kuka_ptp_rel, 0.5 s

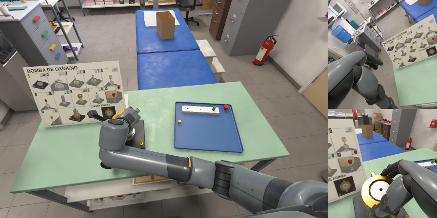R joints 29 5 -63 94 -20 -92 125, 527 108 144, 38 38 -84, 71 -70 0, 83, tips 18 -3 124, 28 95 125, 6 97 125, -14 43 56. L joints -23 71 63 142 82 -103 43, 359 422 455, -1 0 -100, -95 -30 1, 96, tips 17 13 122, 29 -106 123, 6 -107 125, -18 -107 121. Torso joints 769. Base. Head -8 50. Camera 127 -10 679, 63 -9 -77, -14 -99 0

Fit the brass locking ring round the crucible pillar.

R: PTP_REL {A1 -2.02, A2 0.17, A3 -1.79, A4 -5.27, A5 -1.69, A6 5.31, A7 3.38}
R: GRIP(68.4)
R: SET_thumb({thumb_x -1.7, thumb_y 0.0, thumb_z 0.1})
